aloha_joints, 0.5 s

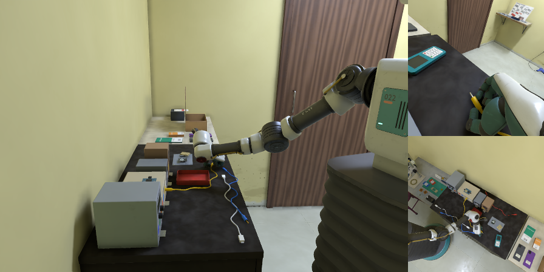R joints 25 39 43 -2 -97 152, 286 -697 -4, 6 -37 -93, -99 -16 0, 10, tips 17 28 106, 18 63 108, 7 44 74, -10 40 66, -21 39 60. Torso joints 457. Base. Camera 726 472 538, -31 -91 -30, -95 32 1
[0.429, 0.686, 0.758, -0.027, -1.691, 2.652, 0.11, 0.017, 0.028, 0.106, 0.018, 0.063, 0.108, 0.007, 0.044, 0.074, -0.010, 0.040, 0.066, -0.021, 0.039, 0.060, 0.457, 0.000, 0.000, 0.000]

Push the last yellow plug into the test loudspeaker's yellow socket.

[0.435, 0.683, 0.746, -0.032, -1.685, 2.651, 0.02, 0.018, 0.033, 0.106, 0.019, 0.055, 0.108, 0.007, 0.044, 0.074, -0.010, 0.040, 0.065, -0.021, 0.040, 0.059, 0.456, 0.000, 0.000, 0.000]
